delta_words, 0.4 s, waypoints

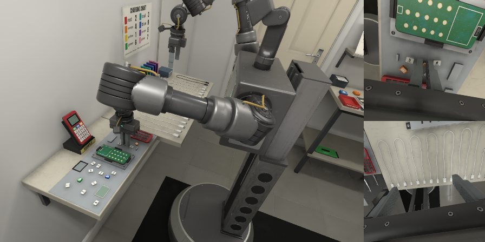R 11 368 992, 0 100 0, 23 0 97, 110. L -158 626 656, 0 100 -1, -95 1 32, 9. Base. Camera 645, 8 59 80, 99 -14 0

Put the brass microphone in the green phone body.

R right 0 L up 3 near 1 close 3 B500500500
